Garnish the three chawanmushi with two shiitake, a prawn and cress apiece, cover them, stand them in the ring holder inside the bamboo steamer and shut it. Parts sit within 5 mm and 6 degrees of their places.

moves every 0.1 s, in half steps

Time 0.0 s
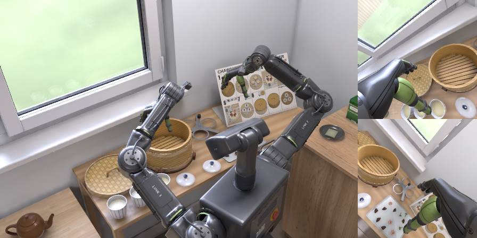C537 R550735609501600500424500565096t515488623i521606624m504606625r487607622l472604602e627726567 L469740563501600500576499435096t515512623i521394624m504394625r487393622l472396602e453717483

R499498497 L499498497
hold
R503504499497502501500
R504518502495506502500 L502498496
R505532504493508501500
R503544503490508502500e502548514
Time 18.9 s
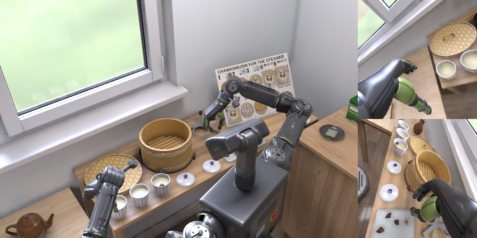C537 R531776600511599502403511479022t515529624i524565625m506566625r490540566l478539559e615746581 L421768489500600500576500434096t515512623i521394624m504394625r487393622l472396602e429741400

R589508580499432508500
R588508581499432508500
R586510582498432505500
R581522578496434505500e449482525
R577544572495440502500
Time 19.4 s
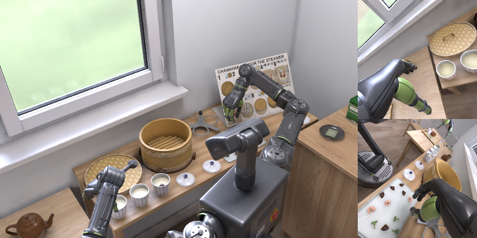C537 R556780622502600502433502426022t515529624i524565625m506566625r490540566l478539559e610745584 L421768490500600500576500434096t515512623i521394624m504394625r487393622l472396602e429741400

R563564559497450501500
R543590541498464499500
R524592524501478498500
R511578509501488498500
R504548502
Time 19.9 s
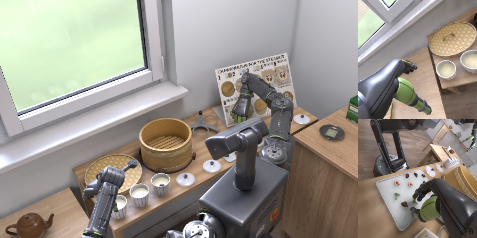C537 R567802633500600499457499410022t515529624i524565625m506566625r490540566l478539559e599749589 L421768490500600500576500434096t515512623i521394624m504394625r487393622l472396602e429741400

R501520498
hold
hold
hold
hold
hold
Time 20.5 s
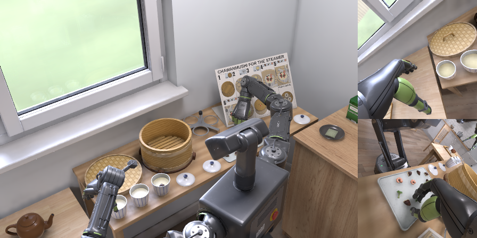C537 R567805633500600499458499409022t515529624i524565625m506566625r490540566l478539559e598750589 L421768490500600500576500434096t515512623i521394624m504394625r487393622l472396602e429741400

R498496495
hold
R500496496
hold
hold
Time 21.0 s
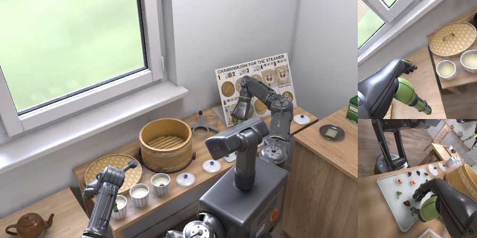C537 R566805632500600499458499409022t515529624i524565625m506566625r490540566l478539559e599750589 L421768490500600500576500434096t515512623i521394624m504394625r487393622l472396602e429741400

R507512490500502500500
R514526484502504501500
R512532488502504501500
R507528494t500505500i500496500m500496500
R502516496
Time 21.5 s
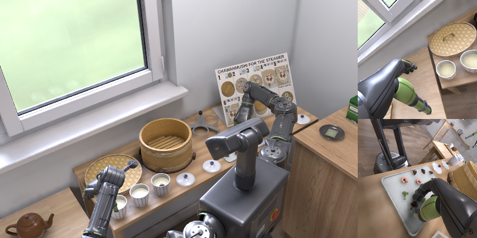C537 R569812630500600500455500410018t515530624i524563625m506564625r490540566l478539559e603752587 L421768490500600500575500434096t515512623i521394624m504394625r487393622l472396602e429741400

Rt500505500i500496500m500496500
Rt500506500i500496500m500496500
Ri500496500m500496500
Rt500506499i500495500m500496500
Ri500495500m500495500
